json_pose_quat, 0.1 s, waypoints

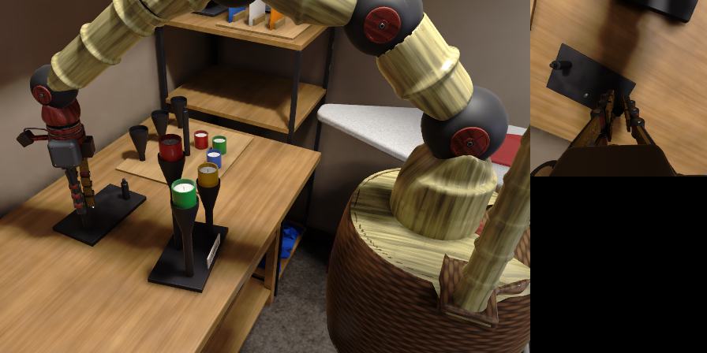R 756 108 97, 0 0 -100, -45 89 0, 15. Base. Camera 141 703 728, 25 -78 -57, -94 -34 5
{"arm": {"position": [0.756, 0.108, 0.097], "rotation": [0.000, -0.230, 0.973, 0.001], "gripper": 0.015}, "base": [0.000, 0.000, 0.000]}

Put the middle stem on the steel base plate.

{"arm": {"position": [0.755, 0.109, 0.095], "rotation": [0.000, -0.200, 0.980, 0.001], "gripper": 0.028}, "base": [0.001, 0.000, 0.000]}
